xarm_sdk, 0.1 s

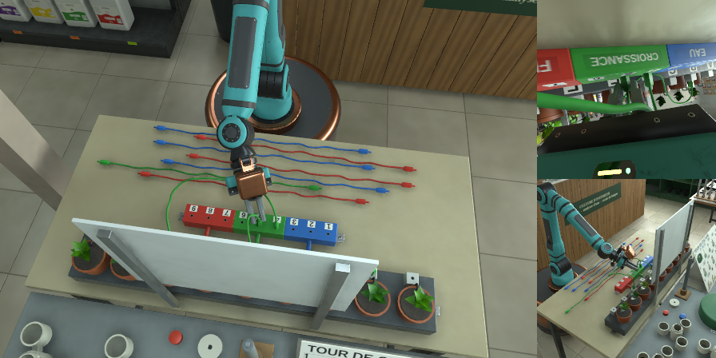R 732 85 60, 79 38 -49, -43 90 0, 14. Camera 1138 201 1023, -48 -10 -87, -17 99 -2
arm.set_servo_cartesian([731.6, 85.4, 59.7, -179.4, 60.6, -153.7])
arm.set_gripper_position(112)

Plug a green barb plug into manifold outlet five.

arm.set_servo_cartesian([731.2, 85.8, 59.4, -179.6, 60.6, -153.8])
arm.set_gripper_position(228)
